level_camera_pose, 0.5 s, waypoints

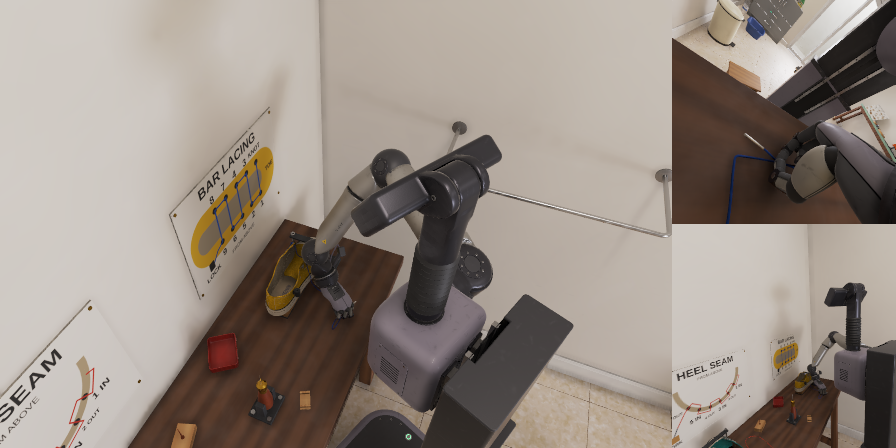R 19 1097 701, 0 100 0, 62 0 -78, 0, tips 15 33 91, 17 40 91, 6 38 52, -9 36 47. Base. Camera 1098, 0 73 69, 100 0 0
R505774425500600500562500422000t500500500i500500500m500500500r500500500 B500500500

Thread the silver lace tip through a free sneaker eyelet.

R505775425500600500562500422000t502514491i503487490r500499500
